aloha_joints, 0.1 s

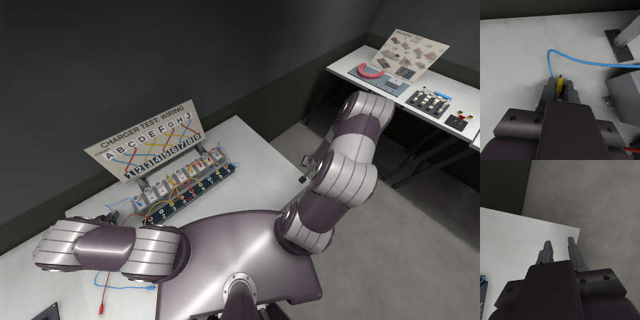R joints 37 27 37 112 0 -25 0, 366 -420 183, 37 -28 -89, -61 -80 0, 32. L joints 76 74 43 38 85 41 -144, 320 621 21, 70 10 -71, 14 -99 0, 23. Torso joints 849. Base. Camera 9 -9 910, 52 -8 -85, -15 -99 0
[1.324, 1.291, 0.757, 0.664, 1.491, 0.714, -2.512, 0.24, 0.651, 0.477, 0.652, 1.960, 0.001, -0.430, -0.001, 0.34, 0.849, 0.000, 0.000, 0.000]

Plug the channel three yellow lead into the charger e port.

[1.322, 1.295, 0.752, 0.662, 1.488, 0.714, -2.506, 0.00, 0.651, 0.477, 0.652, 1.960, 0.001, -0.430, -0.001, 0.34, 0.849, 0.000, 0.000, 0.000]
